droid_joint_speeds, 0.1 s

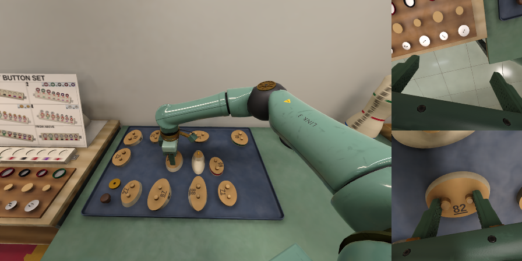R joints 98 19 -109 77 117 -83 16, 556 -99 33, 0 1 -100, -91 41 0, 49. L joints 101 59 -71 88 146 -143 34, 518 387 261, 0 0 -100, -78 -62 0, 110. Torso joints 279. Base. Camera 168 -33 521, 69 -29 -67, -39 -92 0

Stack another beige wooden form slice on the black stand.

[0.01, 0.01, 0.01, 0.01, 0.02, -0.02, -0.01, 0.65, 0.00, 0.00, 0.00, 0.00, 0.00, 0.00, 0.00, 0.00, 0.000, 0.000, 0.000, 0.00]
